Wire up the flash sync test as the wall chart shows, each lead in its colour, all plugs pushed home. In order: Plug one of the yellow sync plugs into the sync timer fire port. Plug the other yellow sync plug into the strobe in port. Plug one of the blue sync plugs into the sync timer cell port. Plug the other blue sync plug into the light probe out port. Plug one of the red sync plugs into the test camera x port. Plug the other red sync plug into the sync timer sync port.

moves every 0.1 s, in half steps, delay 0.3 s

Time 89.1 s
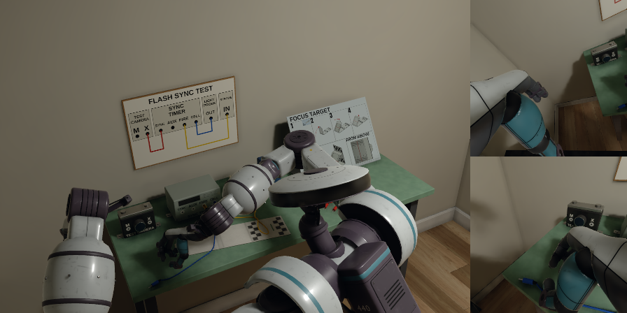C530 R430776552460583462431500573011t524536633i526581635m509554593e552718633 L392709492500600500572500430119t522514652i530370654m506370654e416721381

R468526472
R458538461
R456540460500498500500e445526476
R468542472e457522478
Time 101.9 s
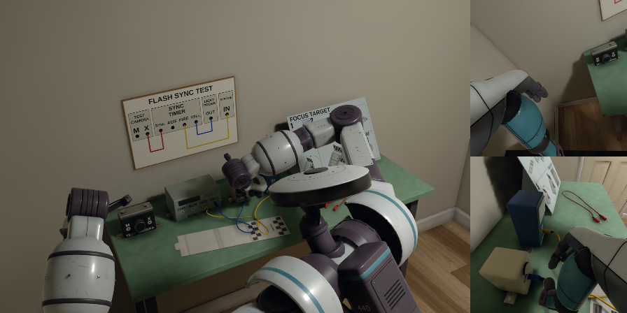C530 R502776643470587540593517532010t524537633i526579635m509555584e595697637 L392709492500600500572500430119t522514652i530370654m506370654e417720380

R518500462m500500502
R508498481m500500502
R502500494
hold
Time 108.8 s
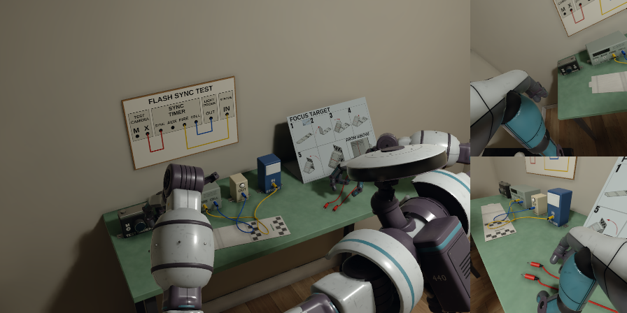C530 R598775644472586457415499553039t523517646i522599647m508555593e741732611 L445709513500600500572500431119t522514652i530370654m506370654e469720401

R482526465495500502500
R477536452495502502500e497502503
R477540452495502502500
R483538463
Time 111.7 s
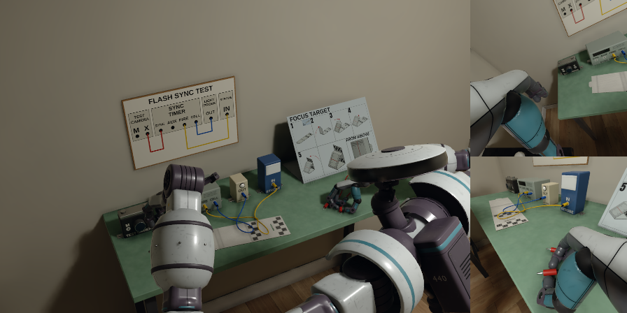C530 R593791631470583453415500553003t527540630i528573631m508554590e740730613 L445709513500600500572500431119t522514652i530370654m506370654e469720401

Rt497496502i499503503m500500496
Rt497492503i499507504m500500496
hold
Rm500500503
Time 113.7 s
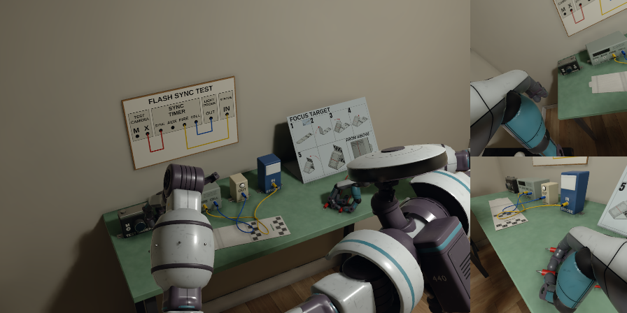C530 R593790631470583453415500553000t527545631i529570633m508554584e740731613 L445709513500600500572500431119t522514652i530370654m506370654e469720401

hold
hold
R500504500
R500498500
R497482501500502500500
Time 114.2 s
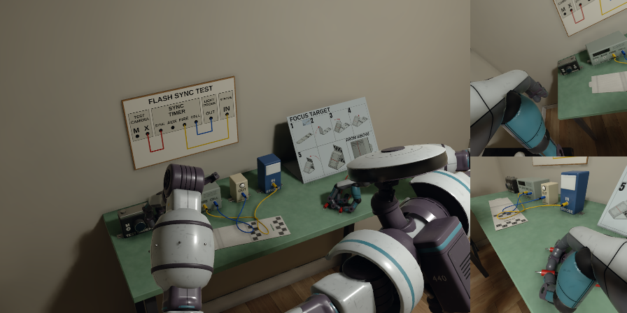C530 R593790631470583453415500553000t527545632i530570634m509555579e740731613 L445709513500600500572500431119t522514652i530370654m506370654e469720401

R493462501498504499500t501515492i501484491m500501500
R482440501498510495500t501511494i500488493m500501499
R467424502497518492500t501507496i500492495m500501498e484490524
R448420500496528490500t502507497m500500499e463486543
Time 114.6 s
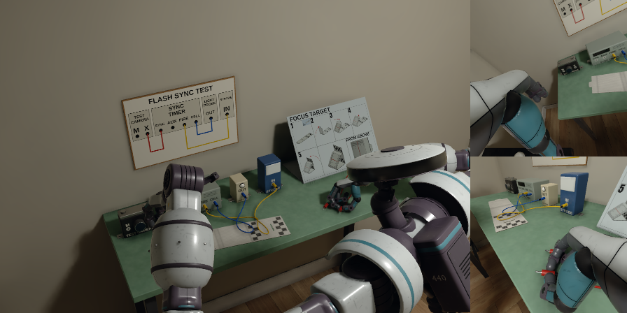C530 R592788631470583453416500554000t526545632i529571635m509555579e740731612 L445709513500600500572500431119t522514652i530370654m506370654e469720401

R432426498495532487500t502509496i502490495
R414446493493534484500t502511495i502489494m500500501
R400470485493534486500t502513493i503487492
R391486475492534488500t502515492i503485491
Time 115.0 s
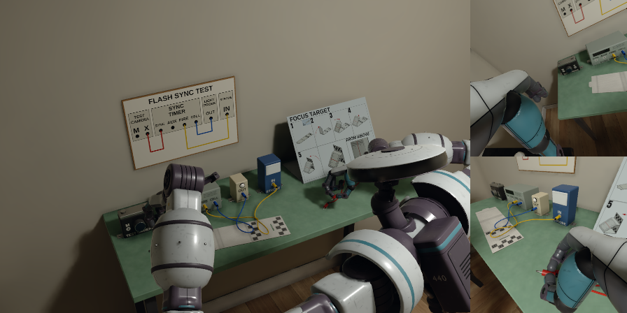C530 R584772632468583455425507566000t525545632i527570635m509556577e737729618 L445709513500600500572500431119t522514652i530370654m506370654e469720401

R391494466492534488500t502517491i503484490
R395494455492534488500t502517491i501483489e354436583
R400496444489534489500t502519491i501481489e348432570
R405496437489534491500
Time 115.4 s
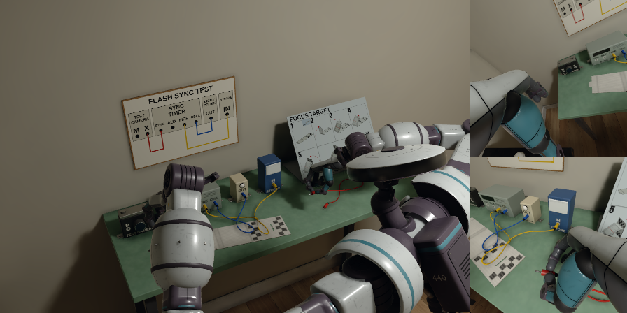C530 R563766628466583457445519581000t526545632i530570635m508556578e716718637 L445709513500600500572500431119t522514652i530370654m506370654e469720401

R405496435489536491500
R406496440487536490500
R403496445486536492500e335452517
R400498455485534494500
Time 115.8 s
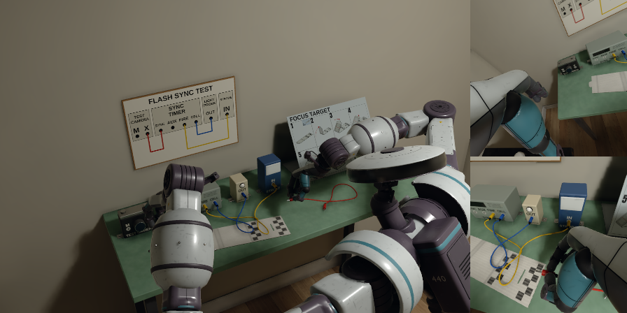C530 R542765617462582458468531590000t525546633i528570636m508556578e684704653 L445709513500600500572500431119t522514652i530370654m506370654e469721402

R397498460485534494500
R395502470484536496500e361486491
R392502480484536498500e369486481
R392504484484534498500
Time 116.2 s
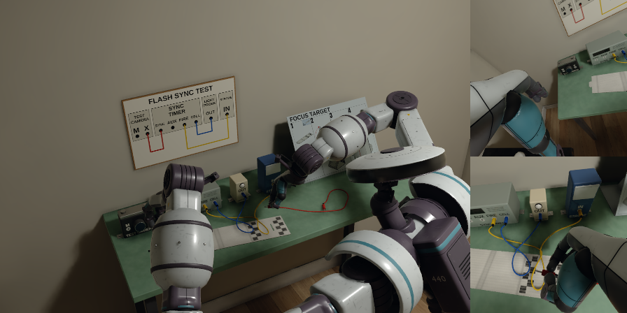C530 R520764606456580460494542591000t525546633i527570636m508556578e649695658 L445709513500600500572500431119t522514652i530370654m506370654e469721402

R391504486486534498500
R389502485485536500500
R389504485484536502500e395510466
R391504486485536505500e403508463
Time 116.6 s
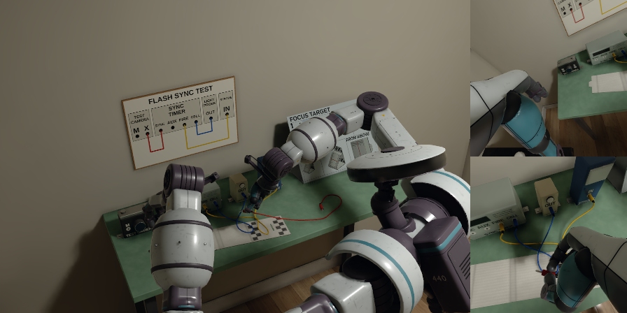C530 R497765602448577463519553583000t525546633i527570636m508556578e621693655 L445709513500600500572500431119t522514652i530370654m506370654e469720401

R391504486485536505500t505518490i504481487
R391504486484536507500
R389504485484536507500
R392504484485536509500
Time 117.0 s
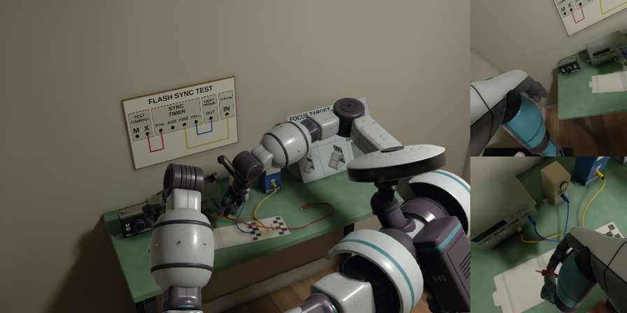C530 R472765600438572469539562568000t525546633i527570636m508556578e598695648 L445709513500600500572500431119t522514652i530370654m506370654e469720401

R392504484487536510500e417520444
R392504484487534510500e417516438
R390504483488536513500
R392512484488536514500
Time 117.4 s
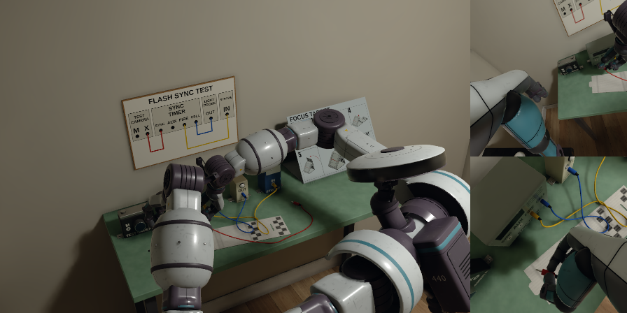C530 R448766597428566479551571548000t526545633i527570636m508556578e578700638 L445709513500600500572500431119t522514652i530370654m506370654e469721401

R398518486488536514500
R413536490490534513500
R432550498493530512500e453564451
R453554509496520509500e472566469
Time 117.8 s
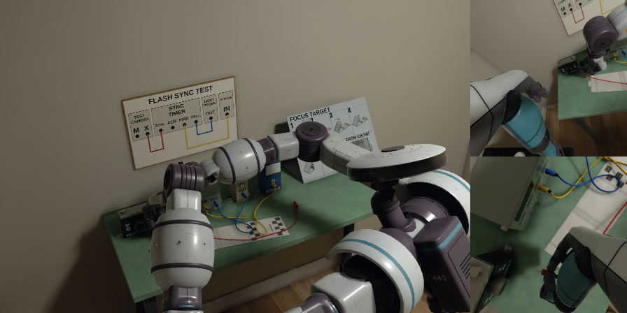C530 R424767594420559493555579526000t526545633i527570636m508556578e560705624 L445709513500600500572500431119t522514652i530370654m506370654e469720401

R470548520499512508500
R484528524
R493514517
R499506508500500500500t503517491i504483488
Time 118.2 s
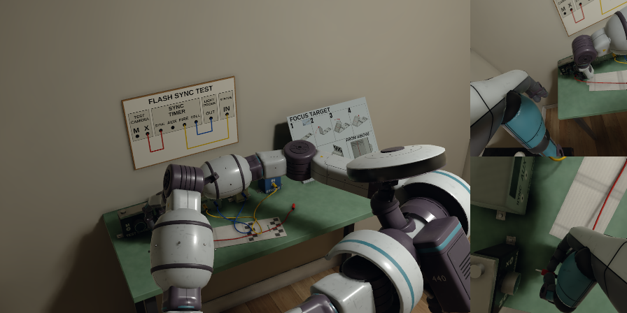C530 R410777595416554505554583511000t526545633i527570636m508556578e549717612 L445709513500600500572500431119t522514652i530370654m506370654e469720401

Rt502513494i503487491m500500499
Rt502509496i502490494
R499500502t502507496i502491494
hold
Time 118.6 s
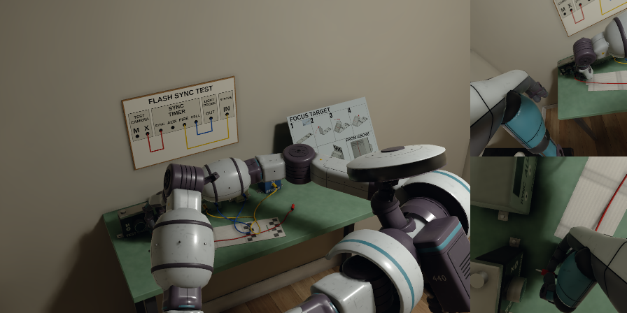C530 R409780598415553506553584510000t526545633i527570636m508556578e548720611 L445709513500600500572500431119t522514652i530370654m506370654e469720401

Rm500500501
hold
hold
hold
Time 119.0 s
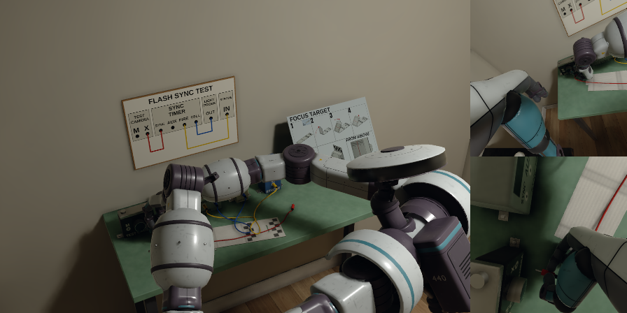C530 R409780598415553506553584511000t527545633i528570635m509556577e548720611 L445709513500600500572500431119t522514652i530370654m506370654e469720401

R497500512506496502500e506512507
R496500526513492505500e510524513
R495500533514490508500t502509496i502491494
R495498533512490507500
R498500521507494503500t501509497
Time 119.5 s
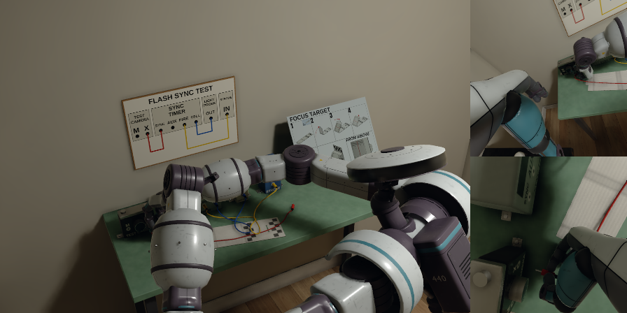C530 R409780600415552506552584514000t527545633i528570635m508556578e548721612 L445709513500600500572500431119t522514652i530370654m506370654e469720401

Rt501508497i501491495
R499500497502500501500
hold
hold
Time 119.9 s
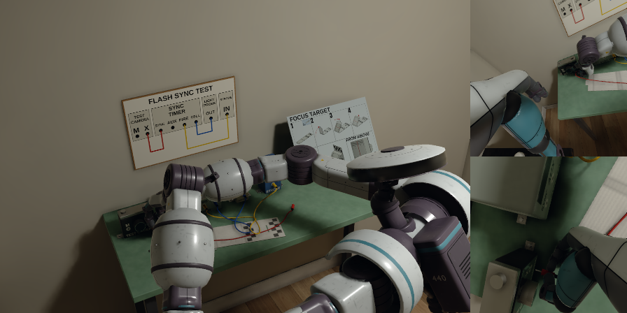C530 R408780605412548504548585523000t527545633i528570635m508556578e550723615 L445709513500600500572500431119t522514652i530370654m506370654e469720401

R499500502494500498500
R498500504491500496500
R497500507
R496500509
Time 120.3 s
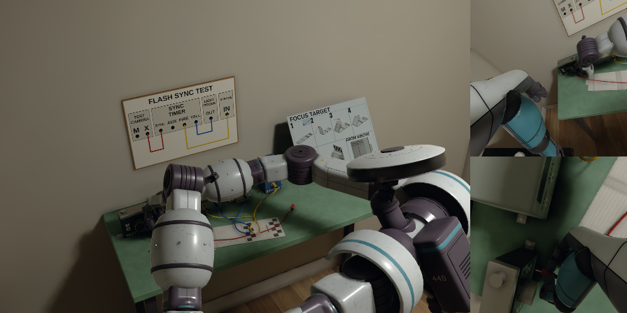C530 R408780605412548505548585523000t526545633i528570635m508556578e550723615 L445709513500600500572500431119t522514652i530370654m506370654e469720401

R496500509
R496500509
R496500509
R497500507
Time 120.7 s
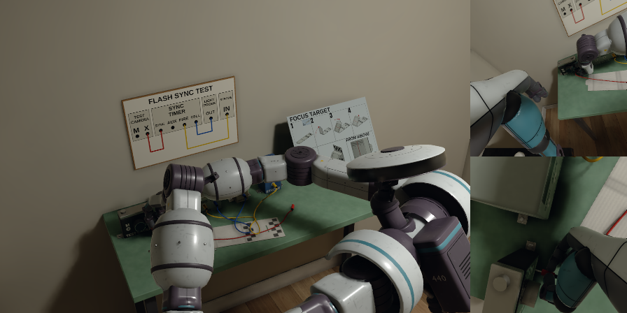C530 R407780606413550503549585520000t526545633i528570635m508556578e550724614 L445709513500600500572500431119t522514652i530370654m506370654e469720401

R497500507
R497500507
Rt502509496i501490494
Rt503511495i502489493
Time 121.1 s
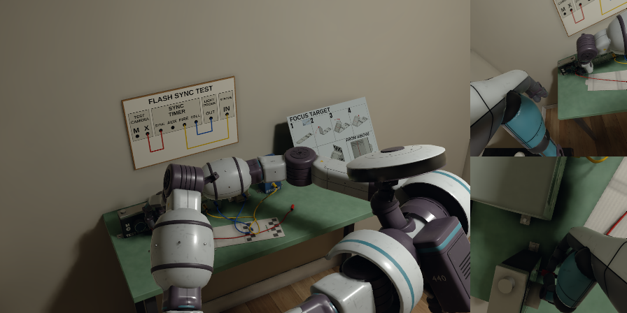C530 R406780608413549503549585520000t526545633i528570635m508556578e550724614 L445709513500600500572500431119t522514652i530370654m506370654e469720401

Rt503513494i503487492
Rt503515493i503486491
Rt502517492i502483489
Rt503519490i501481487
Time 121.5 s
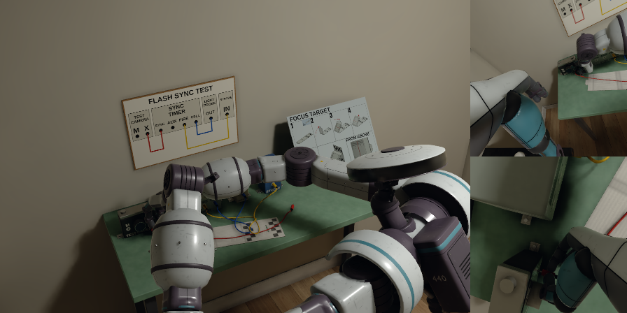C530 R406780608413549503549585520000t527545633i528570635m508556578e549724613 L445709513500600500572500431119t522514652i530370654m506370654e469720401

hold
R497500507
R495500511i503482488
R495500513
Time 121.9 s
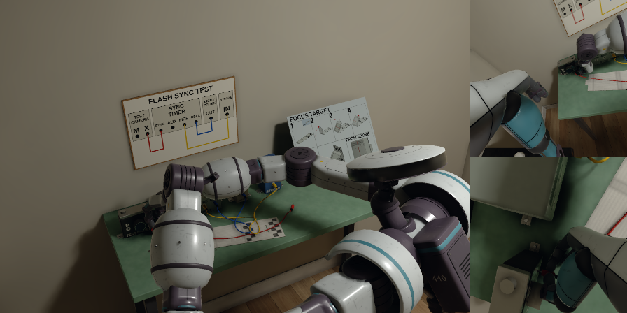C530 R406780609413549503549585520000t526545634i528570635m508556578e550724613 L445709513500600500572500431119t522514652i530370654m506370654e469720401

R495500513
R496500516
R494500519
R492500520
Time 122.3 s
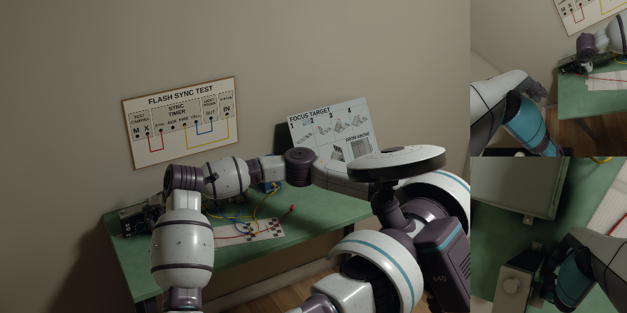C530 R405780609413549503549585520000t526545634i528570635m508556578e549724613 L445709513500600500572500431119t522514652i530370654m506370654e469720401

R492500519
R494500519
hold
R498500510
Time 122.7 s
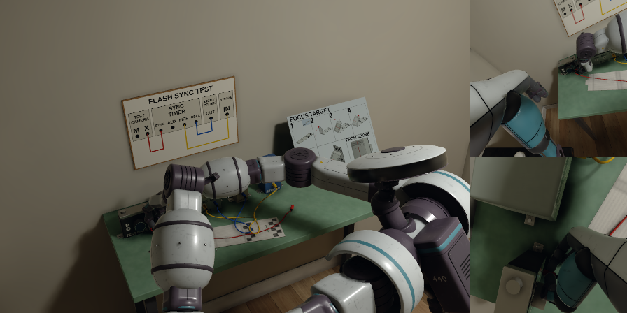C530 R405780610413550503549585520000t525546633i527570636m508556578e549725612 L445709512500600500572500431119t522514652i530370654m506370654e469720401

R501500503
hold
R501500503
hold
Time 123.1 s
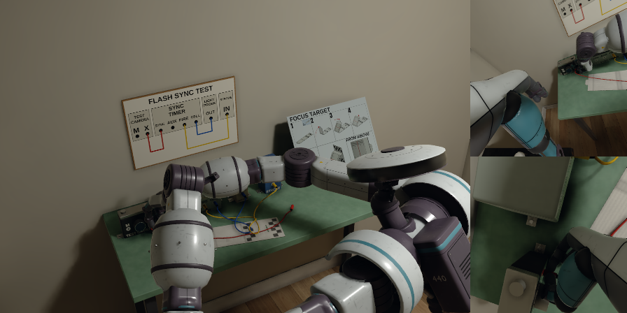C530 R405780611413549503549585520000t525546633i528570636m508556578e549725612 L445709513500600500572500431119t522514652i530370654m506370654e469720401

hold
R502500501t503509496i501490494
R503500499t499500500i500499500
Rt500499500i500501500
hold
R504498500t500499500i500502500
R512494498
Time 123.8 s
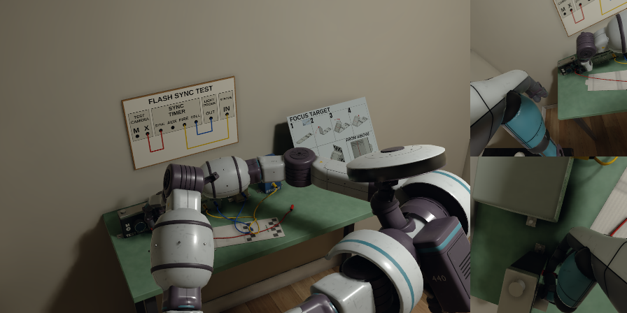C530 R405780611413549503549585520000t524545633i527570636m508556578e549724613 L445709513500600500572500430119t522514652i530370654m506370654e469720401

R524488495t500495500i500505500m500500501
R534482486t500494500i499507500m500499506
R539484468m500498509
R538488455m500498509
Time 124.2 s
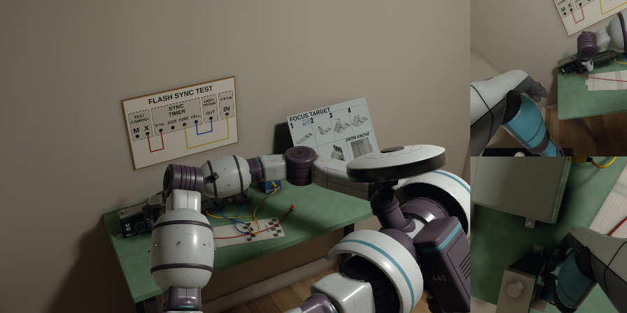C530 R407779611413549503549585520001t524543634i527572636m508556578e550724614 L445709513500600500572500431119t522514652i530370654m506370654e469720401

R528494457500500500500m500500507
R516496472i500500499m500500505
R506500485
R502500496m500500502
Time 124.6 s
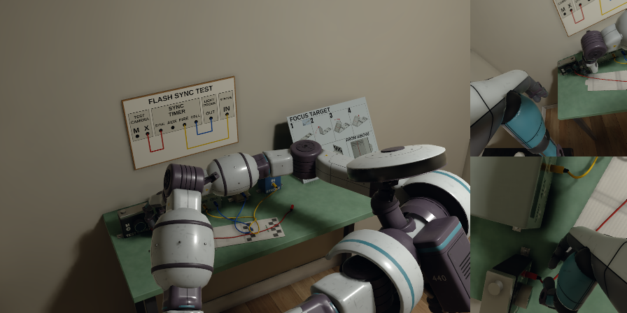C530 R415776604413549503549585520008t524538634i526579636m508554588e555721620 L445709513500600500572500431119t522514652i530370654m506370654e469720401

R500500500
hold
R502496501t500498500i500502500
R516480502502504494500
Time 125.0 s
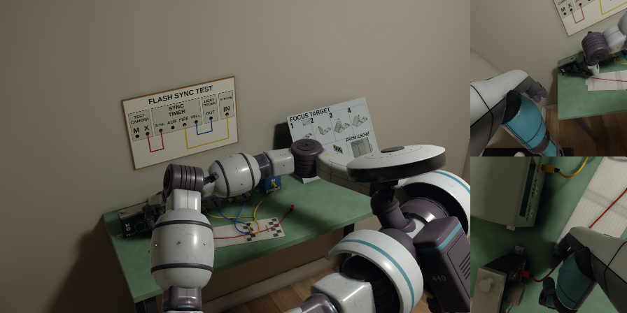C530 R416776601413549503549585520008t524538634i526579635m508554592e556721621 L445709513500600500572500431119t522514652i530370654m506370654e469720401

R534464505505508489500
R559460509507512483500
R583468514508516480500
R598480519509516478500
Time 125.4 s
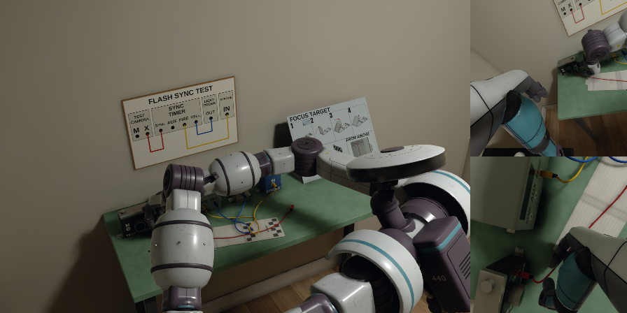C530 R419773601414551505551583520011t524536634i526580635m508554593e556719622 L445709513500600500572500431119t522514652i530370654m506370654e469720401

R606490520510516476500
R608498520511518474500
R608498520509518473500e530470523
R608498520507518473500e533474524
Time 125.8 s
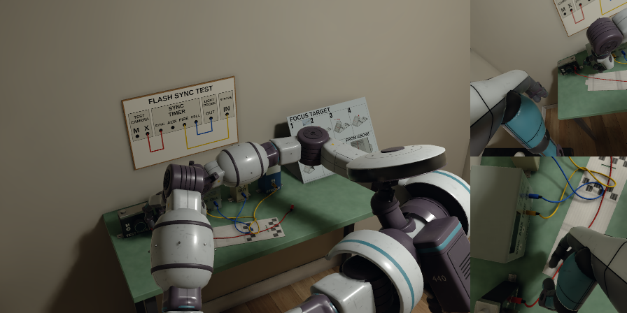C530 R437768605423562517564574519011t524536634i526581635m508554593e562711627 L445709513500600500572500431119t522514652i530370654m506370654e469720401

R608496520506518474500e535476525
R608500520504518474500e532474522
R608500522505518472500e534452518
R608498522505516472500e535434510
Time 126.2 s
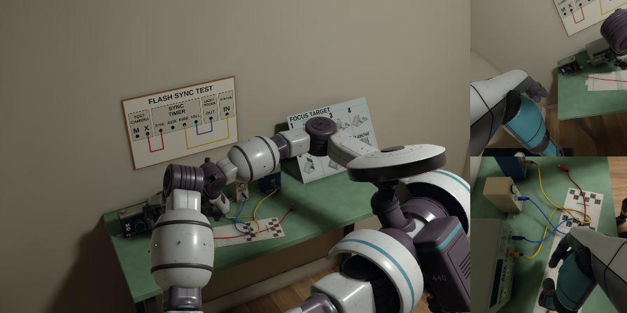C530 R462768609438573530578561514011t524536634i526581635m508554593e570705633 L445709513500600500572500431119t522514652i530370654m506370654e469720401

R608496520505518472500e534428505
R608496520502518473500e534426501
R608498522501518472500e535440504
R608500522501518472500e534444501
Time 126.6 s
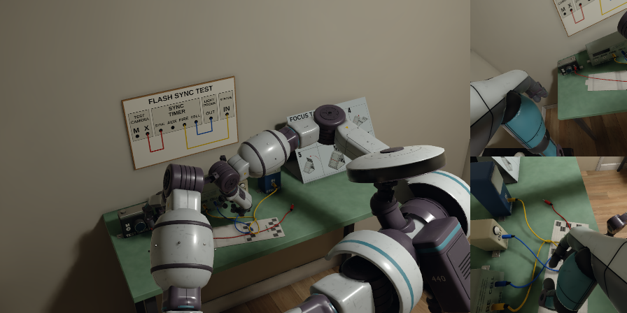C530 R485768614456581539589546506011t524536634i526581635m508554593e578696637 L445709513500600500572500430119t522514652i530370654m506370654e469721401

R608500522501518472500e535454504
R609500523499518471500e541478515
R607502524499518471500e541496521
R600512524498518473500e538510524
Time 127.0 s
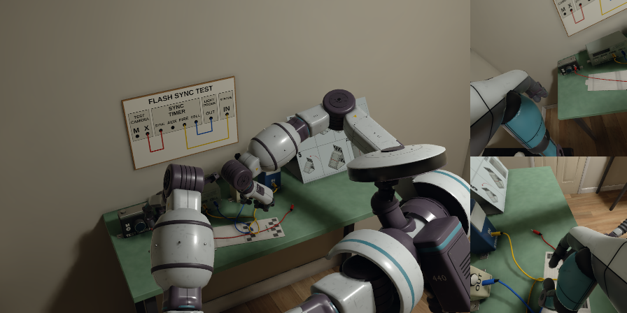C530 R509768618477586545596529495011t524536634i526581635m508554593e586682638 L445709513500600500572500431119t522514652i530370654m506370654e469720401

R589524521498518473500e528514520
R569538515496516477500
R544540509499512482500
R522526505500506489500
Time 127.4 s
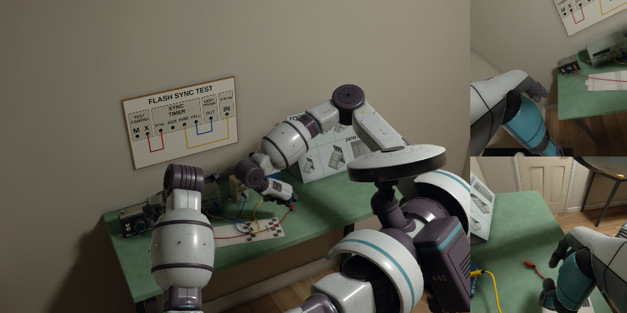C530 R533770622498589545598511482011t524536634i526581635m508554593e596680642 L445709513500600500572500431119t522514652i530370654m506370654e469720401

R508510501
hold
hold
R503506510500502500500
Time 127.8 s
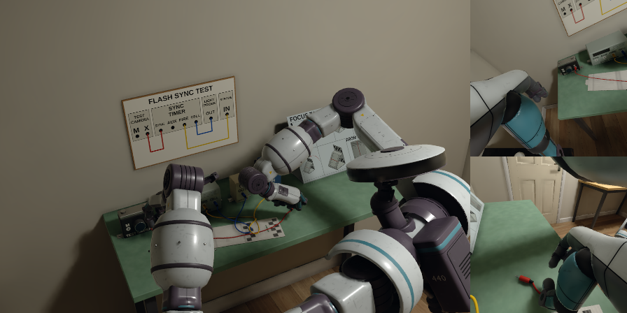C530 R541776624510589544597500476011t524536634i526581635m508554593e598684645 L445709513500600500572500431119t522514652i530370654m506370654e469720401

R504516521
R509528541500504500500
R513540553500506500500
R513546553500506500500
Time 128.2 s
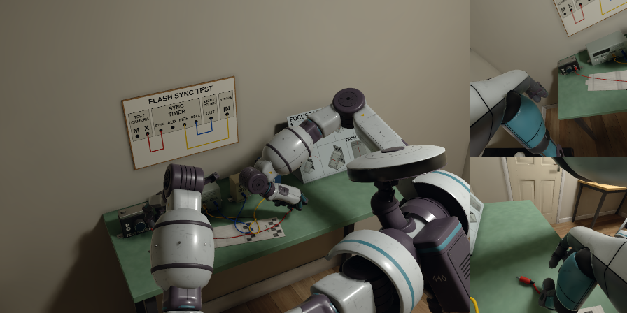C530 R542777625511589544597500475011t524536634i526581635m508554593e598684645 L445709513500600500572500431119t522514652i530370654m506370654e469720401

R512544544500504500500
R507538525e500516504
R503534508
R498522499
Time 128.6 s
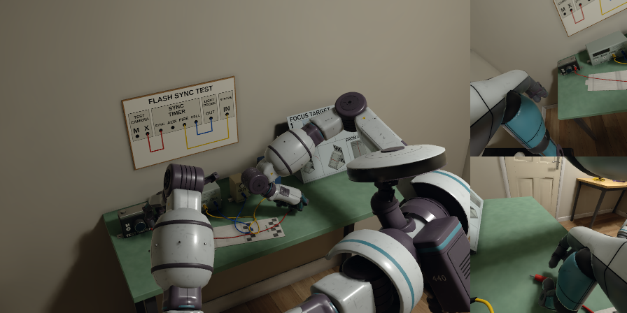C530 R544785636513589543596500471011t524536634i526581635m508554593e602690648 L445709513500600500572500431119t522514652i530370654m506370654e469720401

R500512500
hold
Rt498499501
Ri499500501
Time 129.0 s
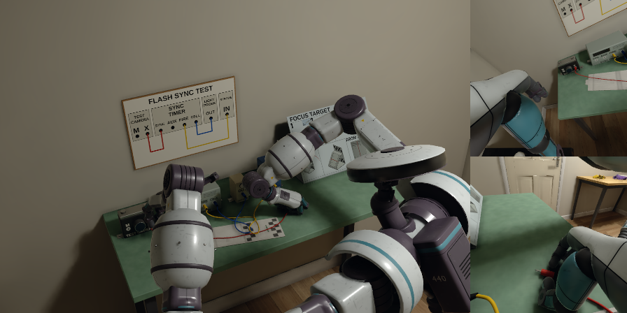C530 R545791638513589543596500471010t526537633i526581635m508554593e601693649 L445709513500600500572500431119t522514652i530370654m506370654e469720401

Rt497499501
Rt498501501i500499501
Rt499504501i501496501
Ri501495500
Ri500495500
Ri500495500
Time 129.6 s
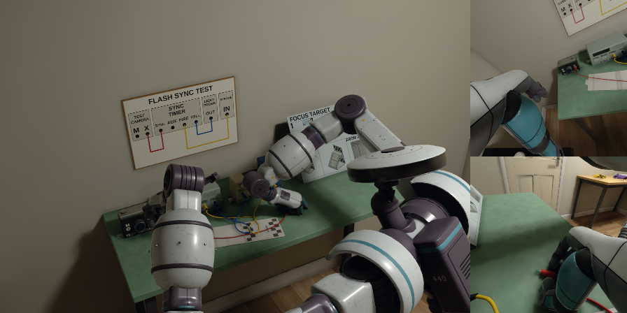C530 R545791638513589543596501471010t525536633i526580635m508554593e602693649 L445709513500600500572500431119t522514652i530370654m506370654e469720401

Rt498502500i500495500
Rt498503500i500495500
Rt498504500i500495500
Ri500495500
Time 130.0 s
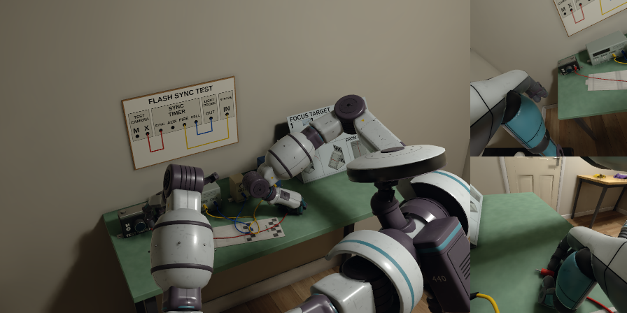C530 R545791638512589544596501471004t526539633i527573635m508554593e601693649 L445709513500600500572500431119t522514652i530370654m506370654e469720401

Rt499499500i500499500
Rt499506497i501494496m500500498
Rt500513494i502488492m500499496
Rt501519492i503484490
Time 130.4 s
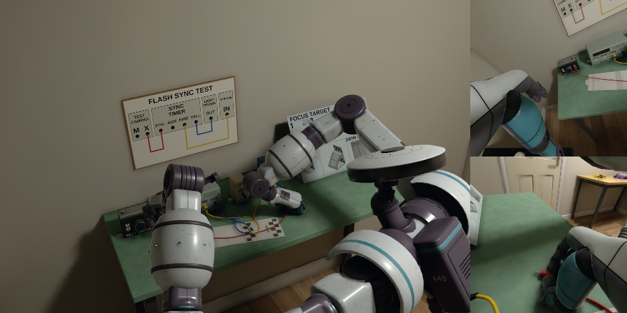C530 R545791638513589543596501471000t525541633i527569636m509554593e602693649 L445709513500600500572500431119t522514652i530370654m506370654e469720401

Rm500500496
Rt501519492i503483490m500500496
Rm500500496
Ri502482489m500500496
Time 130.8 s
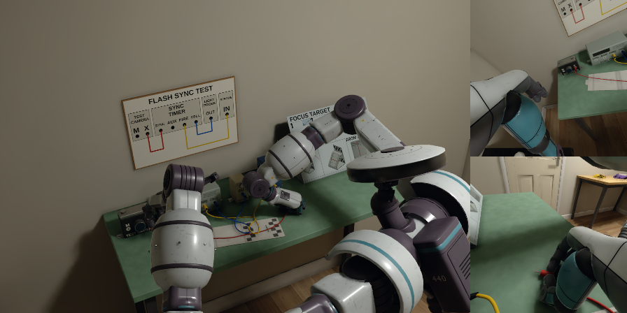C530 R545791638513589543596501471000t526542632i528567634m509554589e601693649 L445709513500600500572500431119t522514652i530370654m506370654e469720401

Rm500500496
hold
Rm500501497
hold
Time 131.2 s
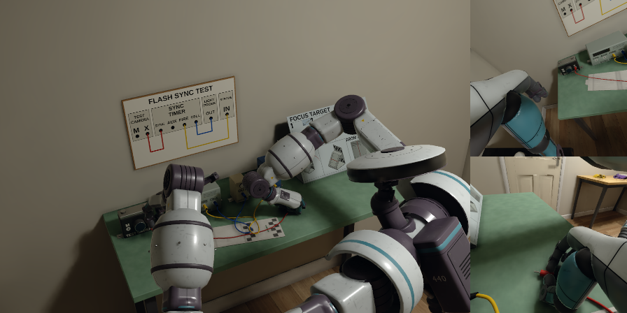C530 R545791638513589543596501471000t526543632i529567635m509554583e601693649 L445709513500600500572500431119t522514652i530370654m506370654e469720401

hold
R502500501m500501498
R502488501
R500466496500500500500
R497444486499498502500t501515493i502485491
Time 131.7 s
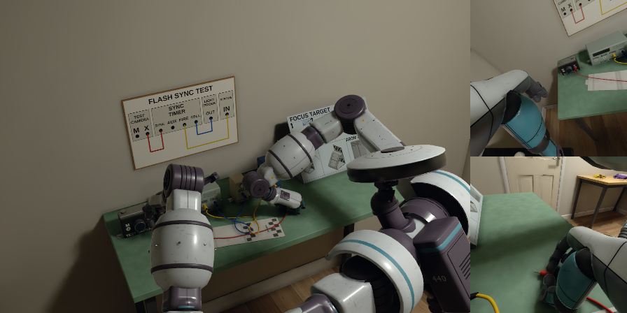C530 R545791638513589543596501471000t526543632i528567635m509555580e601693649 L445709513500600500572500431119t522514652i530370654m506370654e469720401

R494424472500494506500t501511494i501489493m500501498
R490414457501490509500t501508496i501492495m500501499e513446488
R485418442500488511500e507444483
R481432430497486512500t501510495i502490494m500499501e496450479
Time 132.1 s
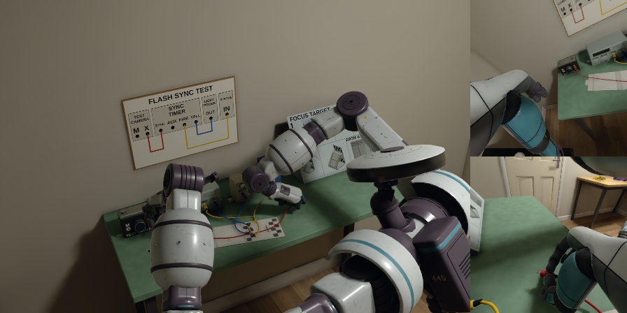C530 R545782636511590543596502472000t525543633i528568636m509556578e603689649 L445709513500600500572500431119t522514652i530370654m506370654e469720401

R476456415497486512500t502512494i502488493
R471474402497486512500t502514493i502487492
R466486398497486512500t502516492i503485491
R459488399495484511500t502518491i501483489
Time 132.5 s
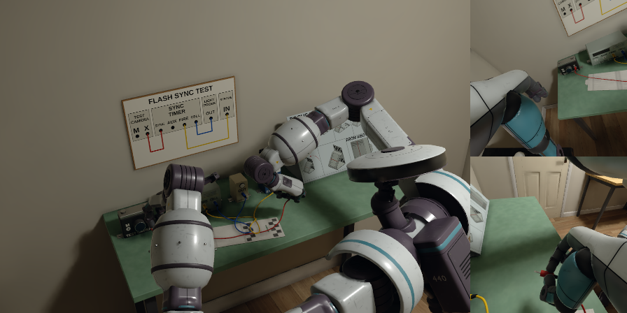C530 R541766622499590543598510482000t525543633i528567635m509556578e605678645 L445709513500600500572500431119t522514652i530370654m506370654e469720401

R445490413495484511500t502519490i500482488e440488462
R428490427495486511500t503518490e437490459
R412488440495486513500e439496460
R403488447493486512500e440502461
